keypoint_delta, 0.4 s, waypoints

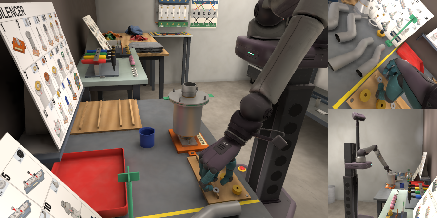R 148 449 466, 0 100 0, -88 0 -48, 16, tips 17 25 107, 17 69 108, 6 43 75, -10 40 66, -22 38 59. Base. Camera 469, 1 42 91, 100 -2 0

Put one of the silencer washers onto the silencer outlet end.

R500514500496500497504500501t500500500i500500500m500500499r500500500l500500500 B500500500
